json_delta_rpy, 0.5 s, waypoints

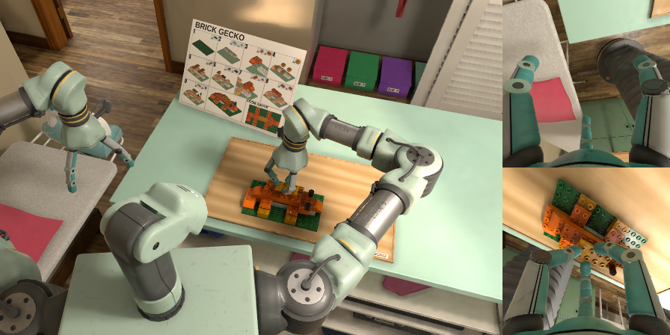R 465 -256 101, -5 11 -99, -34 -94 -8, 24, tips 0 -18 145, 20 10 146, -18 9 146. L 451 218 234, 0 0 -100, 0 -100 0, 142, tips 0 82 147, 71 -41 147, -71 -41 147. Base. Camera -209 -106 970, 65 -6 -76, -7 -100 2

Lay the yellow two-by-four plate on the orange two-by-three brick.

{"right": {"position": {"x": 0.0, "y": 1.2, "z": -14.8}, "rotation": {"roll": -0.4, "pitch": 1.9, "yaw": 0.0}, "grip": 0.07, "thumb": {"thumb_x": 0.0, "thumb_y": 4.0, "thumb_z": -1.9}, "index": {"index_x": -9.9, "index_y": -3.6, "index_z": -4.1}, "middle": {"middle_x": 9.9, "middle_y": -3.5, "middle_z": -4.2}}, "left": {"position": {"x": -0.2, "y": 0.0, "z": 0.1}}}
